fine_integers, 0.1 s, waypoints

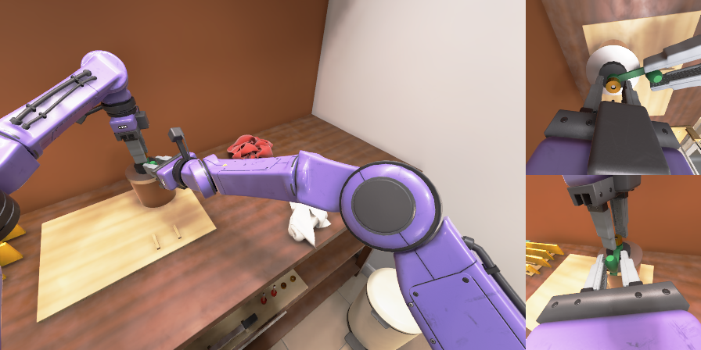R 588 300 167, 49 83 -26, 86 -51 1, 27. L 632 356 171, 0 0 -100, -94 -35 0, 36. Base. Camera 135 3 531, 76 3 -65, 3 -100 0
58842,30009,16702,-18279,-10525,-14008,2711,63153,35609,17148,-25815,17866,-38,3627,0,0,0

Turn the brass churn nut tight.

58819,30067,16709,-18335,-10477,-13994,2711,63108,35634,17210,-30427,7828,-54,3627,0,-2,0
